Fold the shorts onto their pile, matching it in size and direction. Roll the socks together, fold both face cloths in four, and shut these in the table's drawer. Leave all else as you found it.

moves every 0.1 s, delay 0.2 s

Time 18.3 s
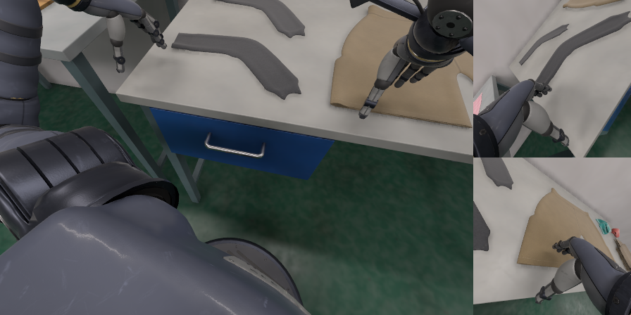C559 R568569327500600500561500580096t515488623i521606624m504606625r487607622l472604602e612546258 L448571362500600500439500420096t515512623i521394624m504394625r487393622l472396602e393581309 E537558

hold
E490494
E465478
E431457
E403438
E389430
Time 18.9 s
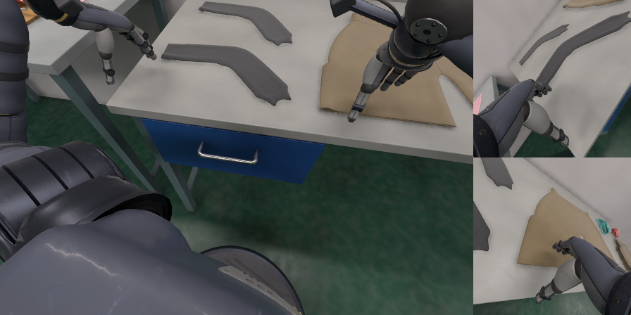C556 R560569332500600500554500584096t515488623i521606624m504606625r487607622l472604602e609547266 L437571357500600500446500416096t515512623i521394624m504394625r487393622l472396602e387582299 E533556

E395434
E420450
hold
hold
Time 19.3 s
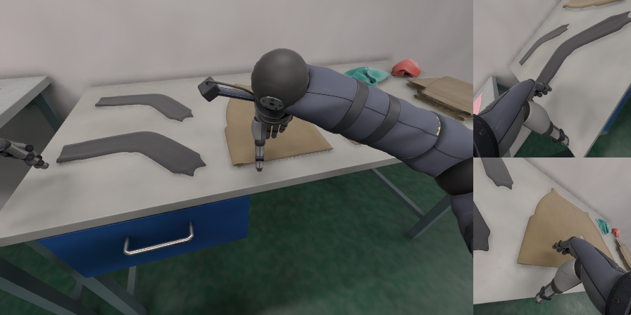C541 R516574344500600500516500599096t515488623i521606624m504606625r487607622l472604602e587552303 L393576318500600500484500401096t515512623i521394624m504394625r487393622l472396602e370587245 E509541

hold
hold
hold
hold
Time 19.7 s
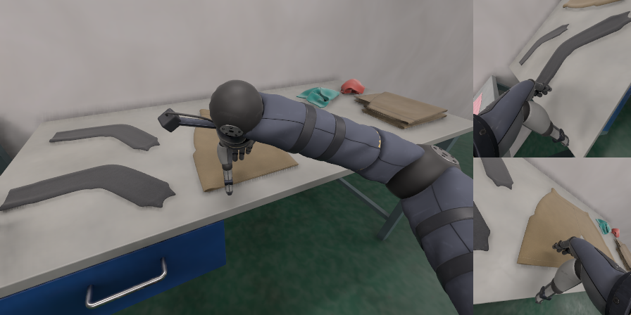C536 R498576344500600500500500600096t515488623i521606624m504606625r487607622l472604602e575554315 L381578299500600500500500400096t515512623i521394624m504394625r487393622l472396602e370589224 E500535

hold
E504499
E522496
E551492
E584488
E613484
E635481
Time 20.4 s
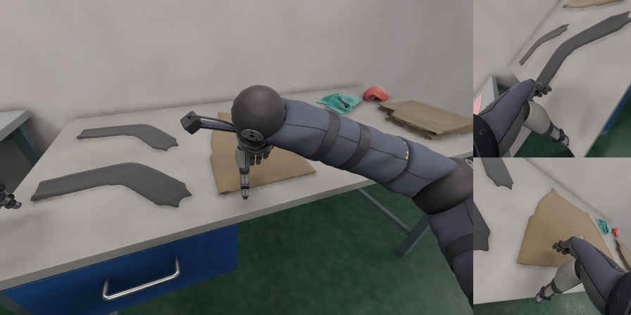C534 R513577343500600500513500599096t515488623i521606624m504606625r487607622l472604602e585554305 L391579314500600500487500401096t515512623i521394624m504394625r487393622l472396602e370590240 E507534

E646479
E645479
E633481
E610484
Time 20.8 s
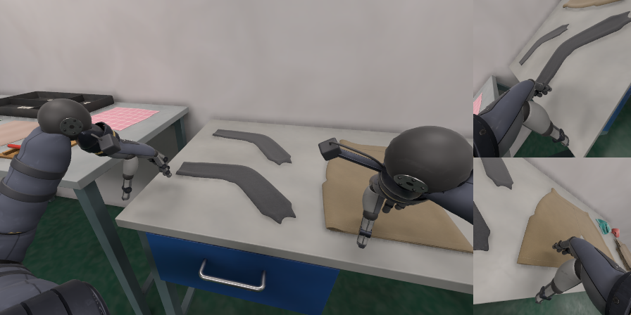C530 R574578318500600500566500575096t515488623i521606624m504606625r487607622l472604602e613556246 L456580361500600500434500425096t515512623i521394624m504394625r487393622l472396602e398591311 E541529

E579489
hold
hold
hold
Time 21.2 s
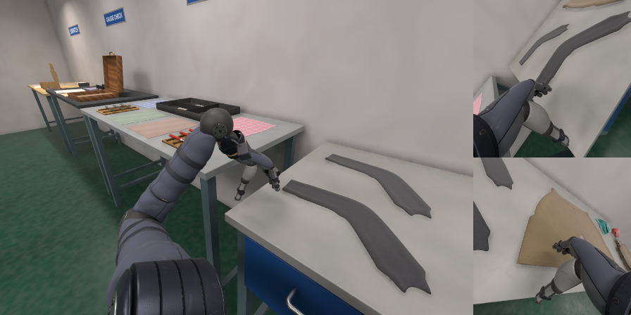C526 R606580276500600500593500538096t515488623i521606624m504606625r487607622l472604602e609557194 L520582367500600500407500462096t515512623i521394624m504394625r487393622l472396602e446593348 E568525

hold
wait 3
R500499500 L500499500
R500496500e500497500 L500496500e500497500
R500492500e500492500 L500492500e500492500
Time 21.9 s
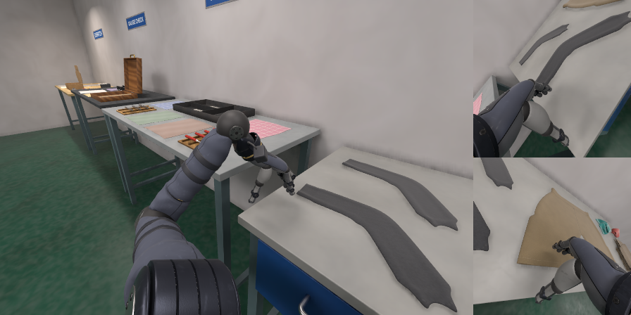C525 R608580271500600500594500534096t515488623i521606624m504606625r487607622l472604602e607558189 L526582366500600500406500466096t515512623i521394624m504394625r487393622l472396602e451593350 E570525

R500487500e500486500 L500487500e500487500
R500482499e500482500 L500482499e500482500
R500478499e500479500 L500477499e500478501
R500476500e500478501 L500475500e501477502
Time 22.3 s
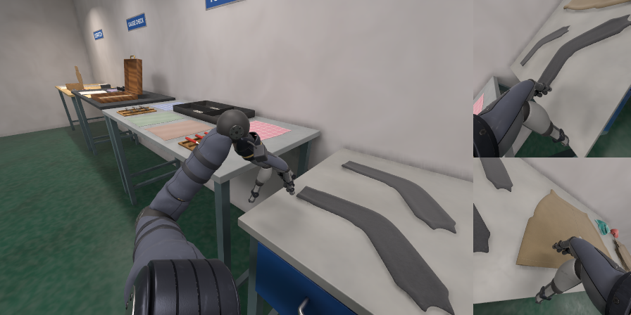C525 R608580271500600500594500534096t515488623i521606624m504606625r487607622l472604602e607557189 L526582366500600500406500466096t515512623i521394624m504394625r487393622l472396602e451593350 E570525

R500476500e500478501 L500477500e501478501
R499477500e500478500 L500478500e500478500
R499479500e500478500 L500479500e500479500
R500480500e500479500 L500479500e500480500
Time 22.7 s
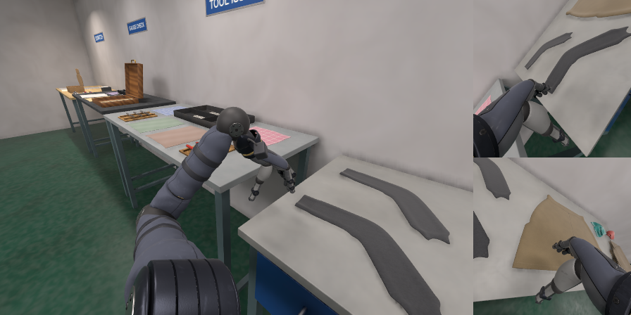C525 R608578271500600500594500534096t515488623i521606624m504606625r487607622l472604602e607557190 L526580366500600500406500466096t515512623i521394624m504394625r487393622l472396602e452592351 E570525

R500479500e500479500 L500479500e500479500
R500479500e500479500 L500479500e500479500
R500480500e500480500 L500480500e500480499
R500478500e500479500 L500478500e500479500
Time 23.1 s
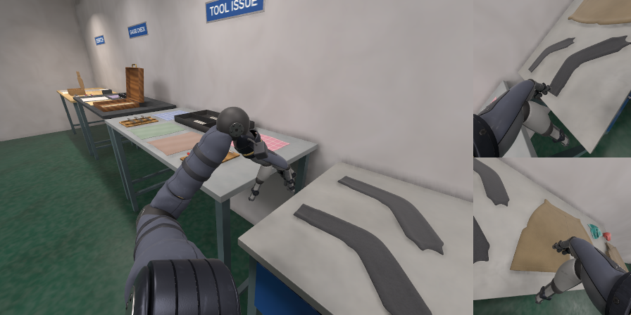C525 R608578271500600500594500534096t515488623i521606624m504606625r487607622l472604602e607557190 L526580366500600500406500466096t515512623i521394624m504394625r487393622l472396602e452592351 E570525

R500478500e500478500 L500478499e500478500
R500479499e500479499 L500479499e500479500
R500479499e500480499 L500480500e500480500
R500480500e500480500 L500480500e500480500
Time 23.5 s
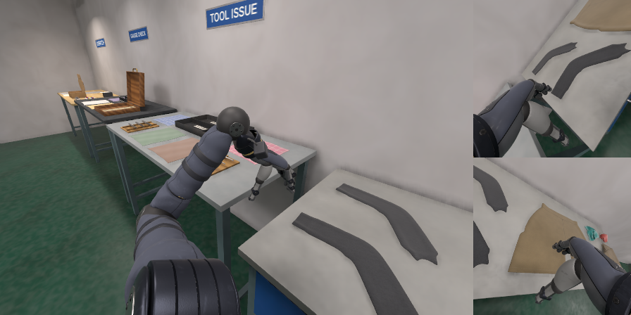C525 R608578272500600500594500534096t515488623i521606624m504606625r487607622l472604602e607557190 L526580366500600500406500466096t515512623i521394624m504394625r487393622l472396602e452592351 E570525

R500481500e500480500 L500480500e499480500
R500482500e500481500 L500482500e499481499
R500480500e500481500 L500481500e500481499
R500479500e500479500 L500479500e500480500
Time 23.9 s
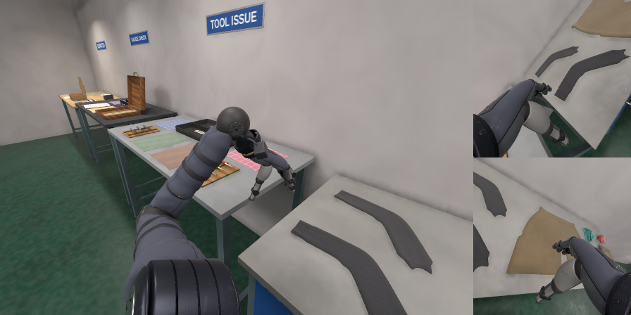C525 R608578271500600500594500534096t515488623i521606624m504606625r487607622l472604602e607556190 L526580366500600500406500466096t515512623i521394624m504394625r487393622l472396602e452591351 E570525

R500480500e500479500 L500479500e500480500
R500482499e500481499 L500482499e499481499
R500486499e500485499 L500487499e498485497
R500492500e500491500 L500492500e499491498
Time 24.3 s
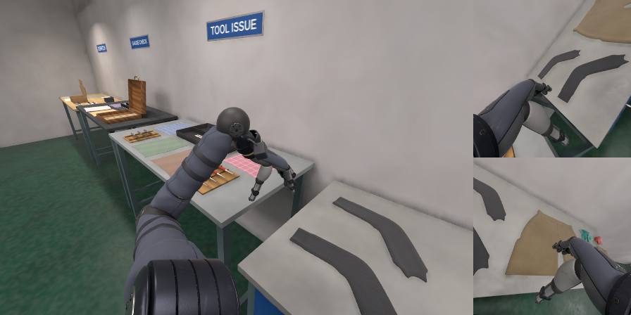C525 R608579271500600500594500534096t515488623i521606624m504606625r487607622l472604602e607557190 L526581366500600500406500466096t515512623i521394624m504394625r487393622l472396602e452592351 E570525

L500496500
hold
L500499500
hold
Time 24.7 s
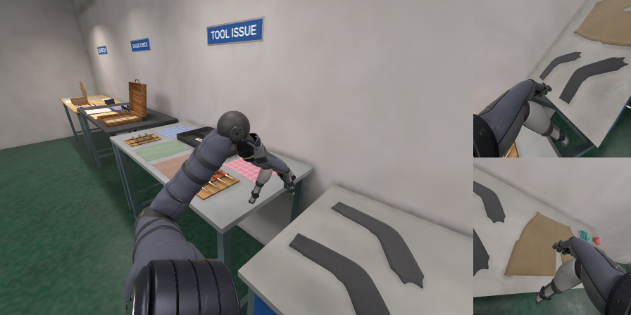C525 R608580271500600500594500534096t515488623i521606624m504606625r487607622l472604602e607558190 L526582366500600500406500466096t515512623i521394624m504394625r487393622l472396602e451593350 E570525

hold
hold
R499500500500500501500
R498502500501500502500
R496504500502500505500e501502495
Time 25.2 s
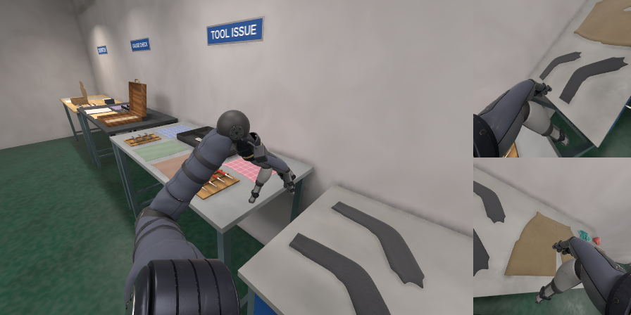C525 R608580271500600500594500534096t515488623i521606624m504606625r487607622l472604602e607558190 L526582366500600500406500466096t515512623i521394624m504394625r487393622l472396602e451593350 E570525

R494506501504499507500e501504494
R493508501505499509500e501504492
R490509501505500512500e501506492
R487509502507500515500e501509491
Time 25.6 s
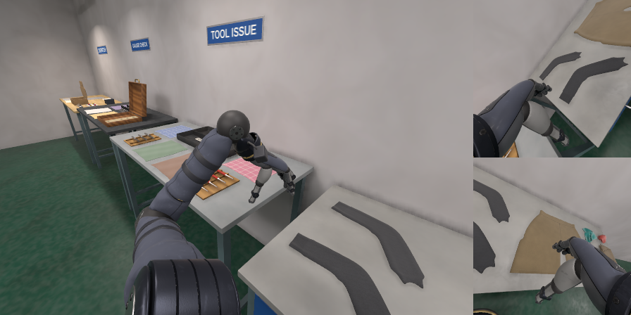C525 R606582272495600502594504535096t515488623i521606624m504606625r487607622l472604602e608559188 L526582366500600500406500466096t515512623i521394624m504394625r487393622l472396602e451593350 E570525

R485509503508500518500e502509487
R483509502509501520500e501510485
R480507501510503523500e500513485
R478503501511504525500e500514482
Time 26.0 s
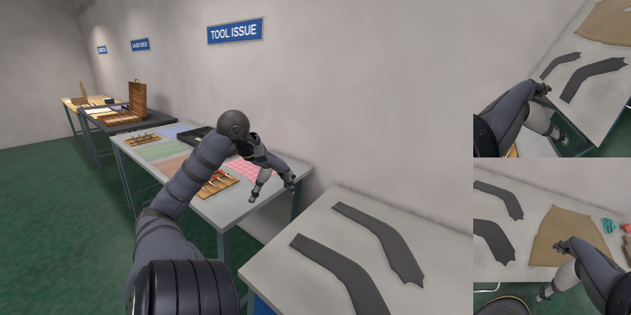C525 R600586273471595513590522537096t515488623i521606624m504606625r487607622l472604602e608562183 L526582366500600500406500466096t515512623i521394624m504394625r487393622l472396602e451593350 E570525

R478499501511504528500e499515482
R478494501512506531500e499515479
R479487501512508533500e498513477
R482482499512509536500e496517477
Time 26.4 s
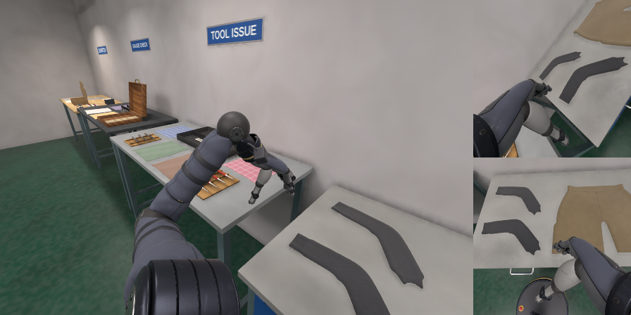C525 R590588275444578527581545537096t515488623i521606624m504606625r487607622l472604602e608569176 L526583366500600500406500466096t515512623i521394624m504394625r487393622l472396602e451593350 E570525

R487475498512511538500e495515475
R493471497511513540500e494516474
R502466495511515543500e492516473
R512464493510516545500e490516470
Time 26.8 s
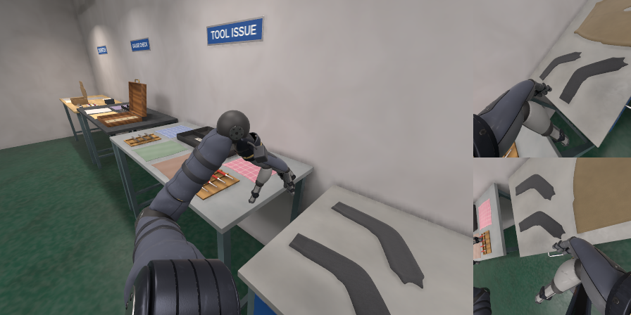C525 R580578276417527550549577540096t515488623i521606624m504606625r487607622l472604602e607575166 L526582366500600500406500466096t515512623i521394624m504394625r487393622l472396602e451593350 E570525

R522463490510517547500e489514471
R532464486509517549500e488513471
R541467482508517550500e486513470
R548471478507517550500e485511472
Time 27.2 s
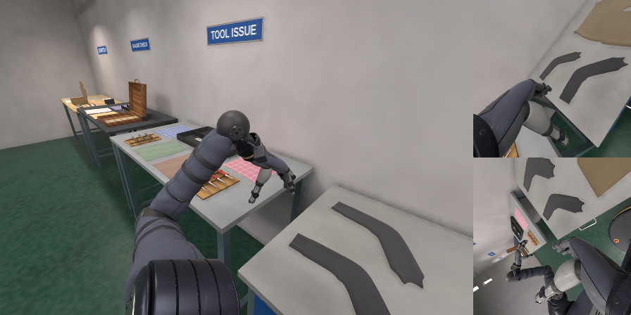C525 R583562274431472566508589546096t515488623i521606624m504606625r487607622l472604602e603581153 L526582366500600500406500466096t515512623i521394624m504394625r487393622l472396602e451593350 E570525

R553477473507516551500e484509472
R555484469507515552500e484507473
R555491466507513552500e484506475
R552497464508512551500e484504477
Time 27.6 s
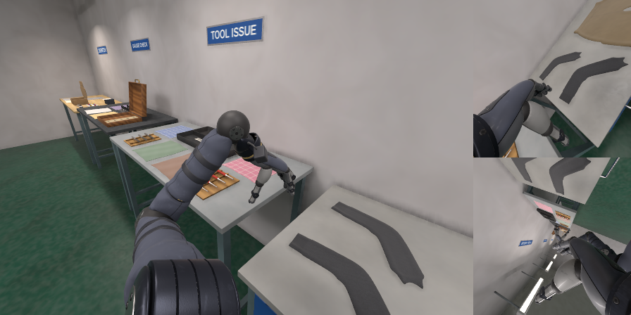C525 R608545264499430571454564562096t515488623i521606624m504606625r487607622l472604602e596585141 L526582366500600500406500466096t515512623i521394624m504394625r487393622l472396602e451593350 E570525

R547503463508510550500
R541509463508508550500
R534514464509507549500
R526518466509506547500
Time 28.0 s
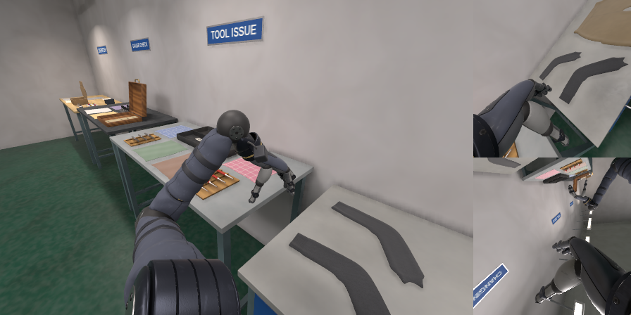C525 R634544248562448559436510576096t515488623i521606624m504606625r487607622l472604602e589586130 L526582366500600500406500466096t515512623i521394624m504394625r487393622l472396602e451593350 E570525

R519521468509506546500
R512523470509505545500e484497483
R505525474508504544500e485495484
R498526477507503542500e486494486
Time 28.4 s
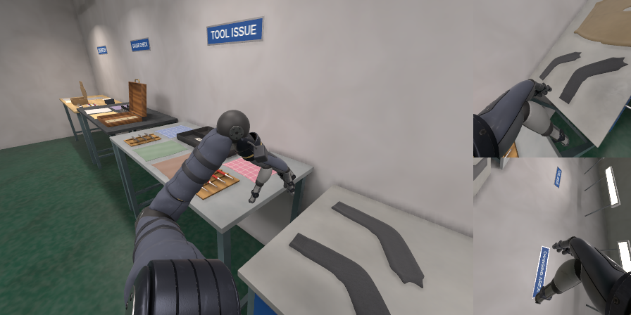C525 R647554232588500548457457579096t515488623i521606624m504606625r487607622l472604602e582584121 L526582366500600500406500466096t515512623i521394624m504394625r487393622l472396602e451593350 E570525

R492525479506503540500e486493486
R488526480505503539500e486492487
R485524481503503537500e486488486
R483524480500504534500e487488488
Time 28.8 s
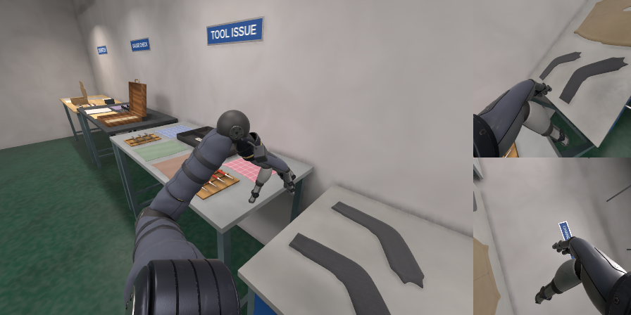C525 R646567221574550546499433574096t515488623i521606624m504606625r487607622l472604602e575582114 L526582366500600500406500466096t515512623i521394624m504394625r487393622l472396602e451593350 E570525

R482523479497504530500e487487488
R481522477495503526500e485485487
R482520474492502523500e487484490
R484519470489501519500e487484491
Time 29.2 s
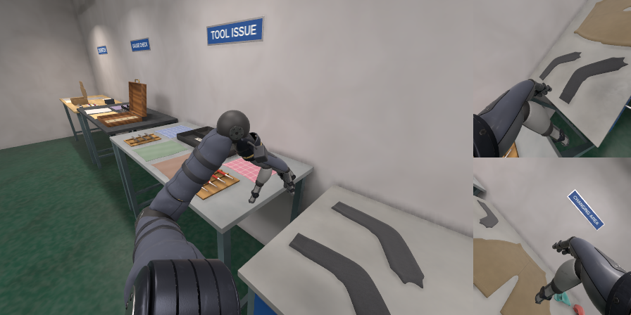C525 R638579212542580543537442572096t515488623i521606624m504606625r487607622l472604602e569576108 L526582366500600500406500466096t515512623i521394624m504394625r487393622l472396602e451593350 E570525

R486518467487499515500
R487516465485497512500
R489512465485495509500
R490509467486494507500
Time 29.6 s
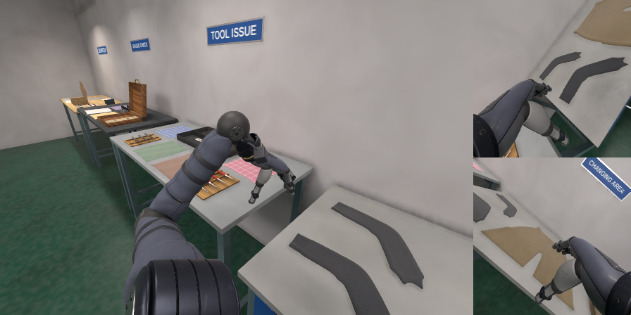C525 R629590199516594529552467579096t515488623i521606624m504606625r487607622l472604602e563569103 L526583366500600500406500466096t515512623i521394624m504394625r487393622l472396602e451593350 E570525

R492506472488494505500
R493503477491495504500
R494501482493496503500
R495501487494496502500
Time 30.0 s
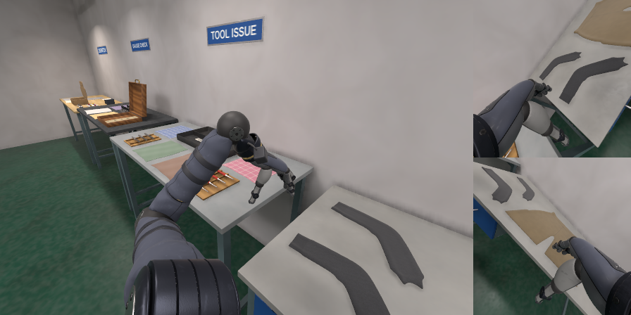C525 R624594184504599510548490587096t515488623i521606624m504606625r487607622l472604602e558560101 L526583366500600500406500466096t515512623i521394624m504394625r487393622l472396602e451593350 E570525

R497500491496497501500
R499500494498498501500
hold
hold
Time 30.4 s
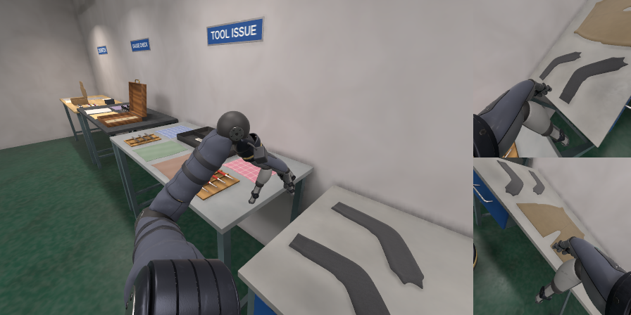C525 R622594177500600501543499590096t515488623i521606624m504606625r487607622l472604602e556557100 L526583366500600500406500466096t515512623i521394624m504394625r487393622l472396602e451593350 E570525

hold
E489504
E464512
E430524
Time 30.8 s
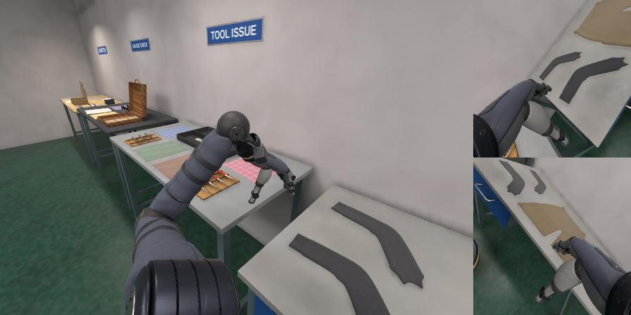C526 R622594176500600500542500591096t515488623i521606624m504606625r487607622l472604602e557557101 L525582366500600500406500466096t515512623i521394624m504394625r487393622l472396602e451593350 E570525

E399534
E378541
E372543
E381540
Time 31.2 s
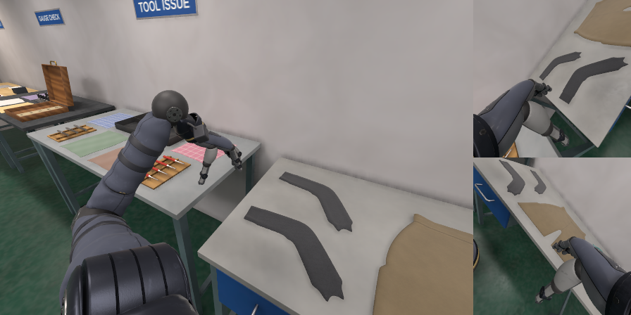C532 R632592217500600500512500599096t515488623i521606624m504606625r487607622l472604602e593554124 L482580367500600500421500438096t515512623i521394624m504394625r487393622l472396602e416591329 E552531

E406532
E442520
hold
hold
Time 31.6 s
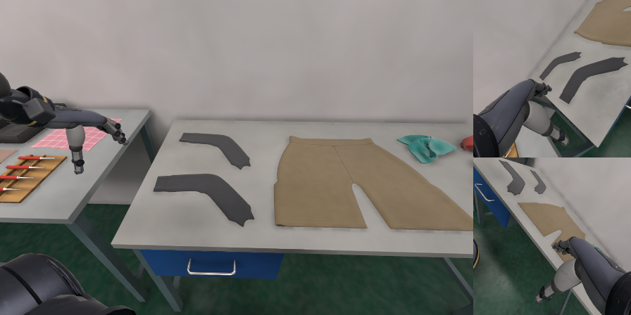C541 R622589281499600500463500593096t515488623i521606624m504606625r487607622l472604602e632551181 L419577342500600500460500408096t515512623i521394624m504394625r487393622l472396602e378587277 E524541

hold
hold
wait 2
R500500499500500499500
B501500496
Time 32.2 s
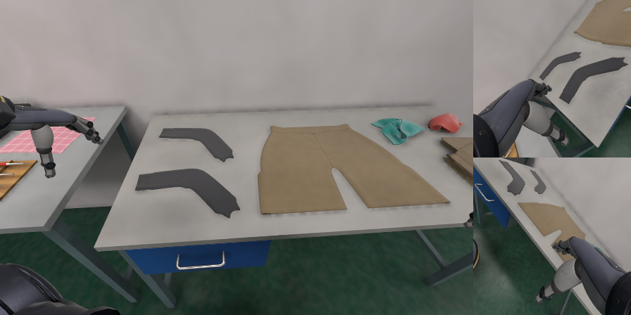C542 R619588288499600500458500591096t515488623i521606624m504606625r487607622l472604602e635551189 L412576337500600500466500406096t515512623i521394624m504394625r487393622l472396602e376587270 E520542

B503500489
B504500480
B506500471
R501500500 B509500463
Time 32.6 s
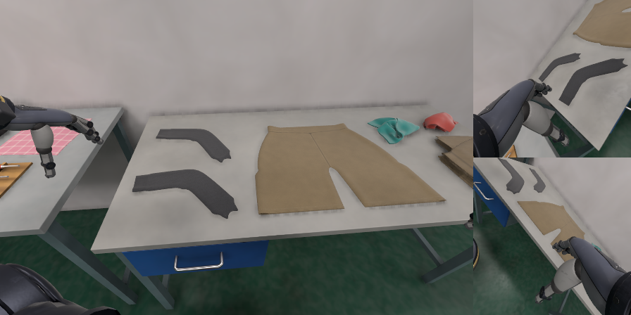C542 R619588288500600500458500591096t515488623i521606624m504606625r487607622l472604602e635550190 L412576337500600500466500406096t515512623i521394624m504394625r487393622l472396602e376587269 E520542

L501500501 B510500455
R501500500 B511499448
L501500500 B513499442
B515499437
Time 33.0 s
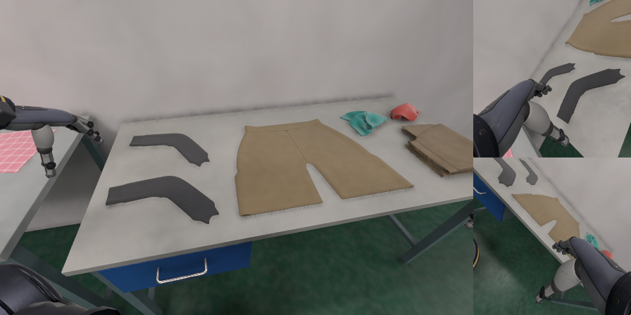C542 R619588288500600500458500591096t515488623i521606624m504606625r487607622l472604602e635550191 L412576337500600500466500406096t515512623i521394624m504394625r487393622l472396602e375587267 E520542

B516499433
B517499428
B517499424
R501500499 L501499500 B518499421
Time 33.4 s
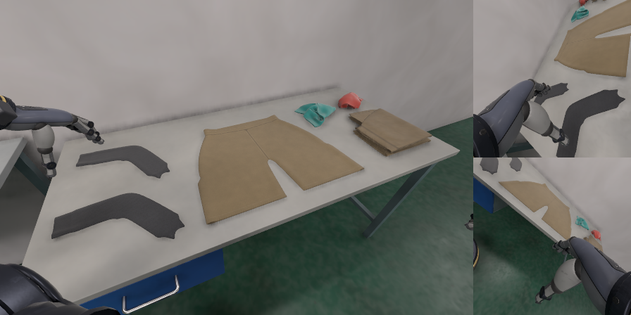C542 R619588288500600500458500591096t515488623i521606624m504606625r487607622l472604602e634549189 L412576337500600500466500406096t515512623i521394624m504394625r487393622l472396602e376587270 E520542

B518499420
B518498420
B518498420
B518498423
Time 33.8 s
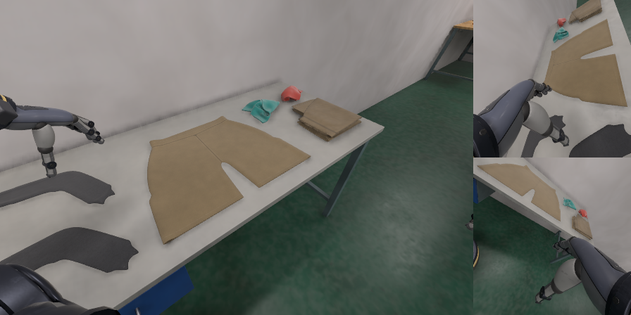C542 R619588288500600500458500591096t515488623i521606624m504606625r487607622l472604602e635549192 L412576337500600500466500406096t515512623i521394624m504394625r487393622l472396602e374587265 E520542

B517499426
B517499428
B516499431
B515499435
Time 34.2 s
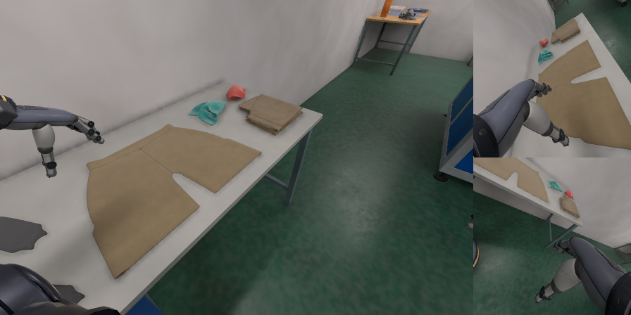C542 R619588288500600500458500591096t515488623i521606624m504606625r487607622l472604602e634549189 L412576337500600500466500406096t515512623i521394624m504394625r487393622l472396602e376587270 E520542

B513499441
L499500499 B512499448
B510499456
R499500500 B508499463
